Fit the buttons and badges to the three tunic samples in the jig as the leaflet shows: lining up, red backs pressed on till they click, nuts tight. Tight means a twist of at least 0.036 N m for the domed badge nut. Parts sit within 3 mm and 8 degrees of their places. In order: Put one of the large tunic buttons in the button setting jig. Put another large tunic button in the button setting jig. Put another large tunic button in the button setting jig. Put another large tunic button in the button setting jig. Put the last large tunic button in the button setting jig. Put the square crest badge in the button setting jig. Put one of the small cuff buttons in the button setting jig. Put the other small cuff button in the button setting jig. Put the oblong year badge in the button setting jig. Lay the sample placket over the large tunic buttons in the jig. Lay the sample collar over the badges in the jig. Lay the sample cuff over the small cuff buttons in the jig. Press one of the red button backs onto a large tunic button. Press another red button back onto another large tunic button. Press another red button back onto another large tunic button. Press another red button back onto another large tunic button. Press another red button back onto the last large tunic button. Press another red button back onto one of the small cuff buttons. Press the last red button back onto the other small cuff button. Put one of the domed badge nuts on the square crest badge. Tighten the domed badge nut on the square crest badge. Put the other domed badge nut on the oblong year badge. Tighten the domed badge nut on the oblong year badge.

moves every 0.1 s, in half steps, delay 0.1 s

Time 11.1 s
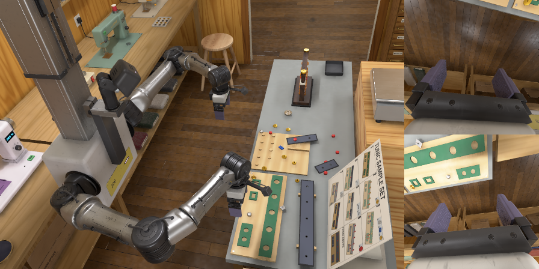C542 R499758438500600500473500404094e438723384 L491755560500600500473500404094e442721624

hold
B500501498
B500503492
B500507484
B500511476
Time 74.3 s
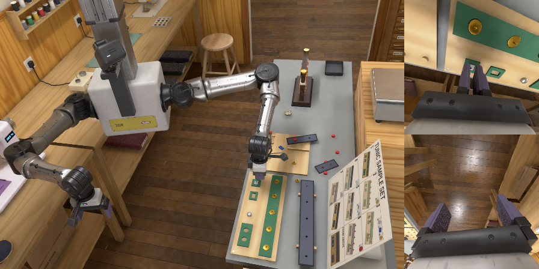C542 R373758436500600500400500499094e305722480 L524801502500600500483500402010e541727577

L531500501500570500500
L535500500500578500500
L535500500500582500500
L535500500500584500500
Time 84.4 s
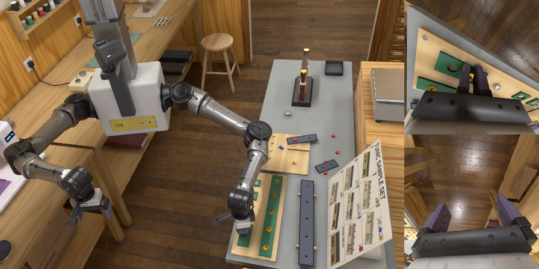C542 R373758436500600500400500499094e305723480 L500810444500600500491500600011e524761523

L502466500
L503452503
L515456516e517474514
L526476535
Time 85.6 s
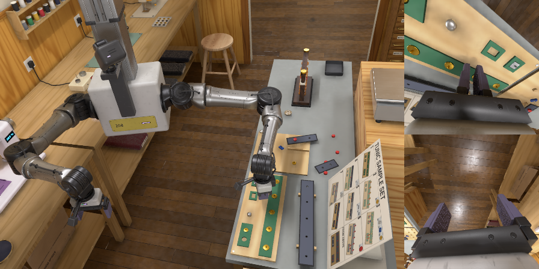C542 R373758436500600500400500499094e305723480 L525801478500600499491500600011e540744555

L567500589
L567500589
L567498589
L566500590e490446566
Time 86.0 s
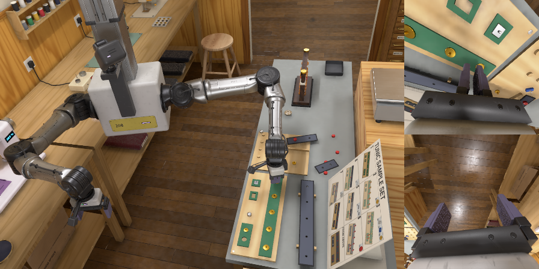C542 R373758436500600500400500499094e305723480 L540801498500600500491500600011e542730573

L567500589e487452561
L565500588e485460560
L560500583e486468550
L551502568e487474536
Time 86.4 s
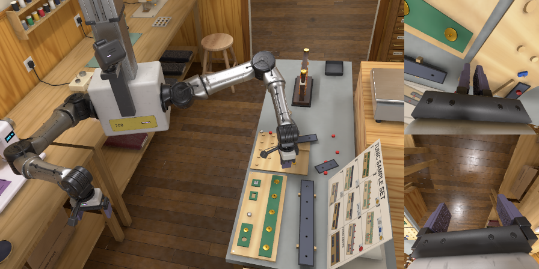C542 R373758436500600500400500499094e305723480 L554801517500600500491500600011e539719587

L538506548
L520508526
L508510510
L501510502
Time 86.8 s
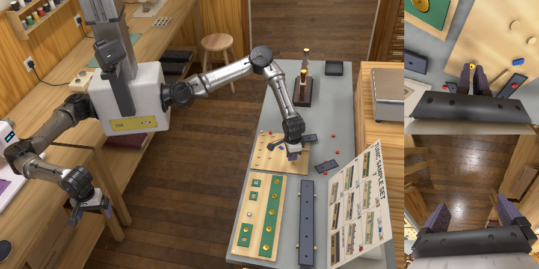C542 R373758436500600500400500499094e305723480 L561802526500600500491500600011e537715593

L500508500
L500508500
hold
hold
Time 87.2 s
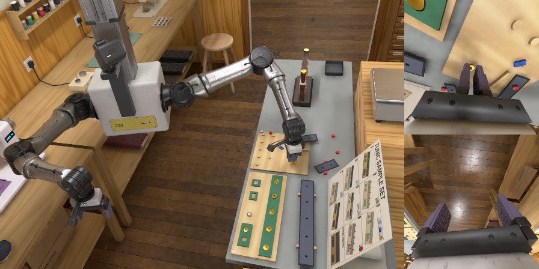C542 R373758436500600500400500499094e305723480 L561804526500600500491500600011e537716592

hold
L500502500500502500500
hold
L500500500
hold
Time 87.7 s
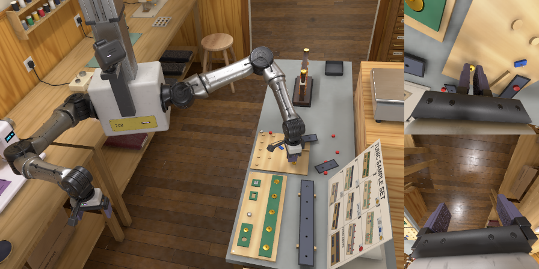C542 R373758436500600500400500499094e305723480 L561804526500600500492500600011e537716592

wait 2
L498502500
L498508500
L498518501
L500524502
L500524500
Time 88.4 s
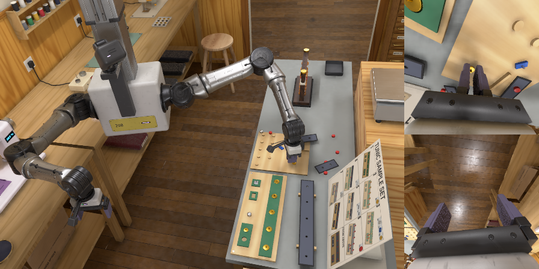C542 R373758436500600500400500499094e305723480 L561806526500600500492500600011e538717592

L500520498
L500514500
L500508502
hold
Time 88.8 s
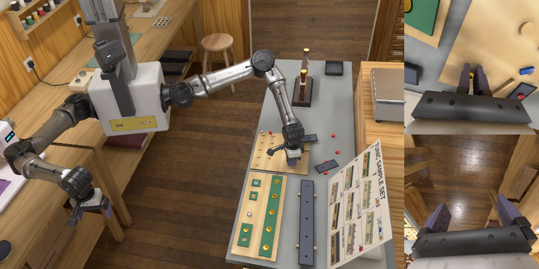C542 R373758436500600500400500499094e305723480 L561811526500600500492500600011e538718590

L500502500
L500502500500500500489
hold
hold
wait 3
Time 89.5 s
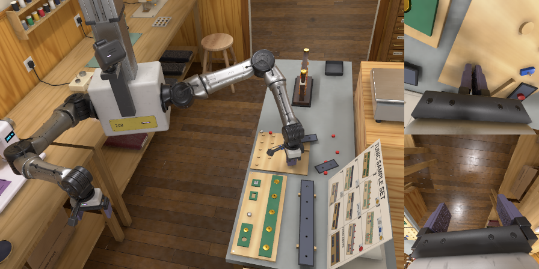C542 R373758436500600500400500499094e305723480 L561811526500600500492500600004e538718590

L500500500
L500490500
L500474500
L498452500
